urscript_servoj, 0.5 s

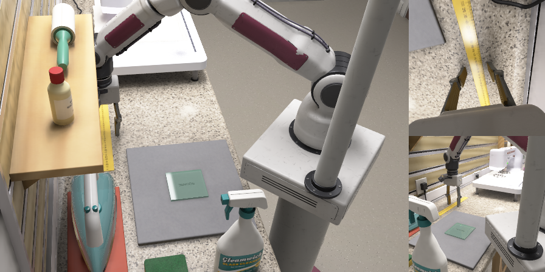R joints -22 56 79 0 45 67, 586 233 759, 0 0 -100, 71 71 0, 58. Camera -210 1021 1719, 37 -65 -66, -84 -55 6
servoj([-0.3903, 0.9736, 1.3806, 0.0023, 0.7864, 1.1738])
rq_move(151)

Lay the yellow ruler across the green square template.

servoj([-0.3902, 0.9755, 1.3801, 0.0026, 0.7849, 1.1736])
rq_move(214)
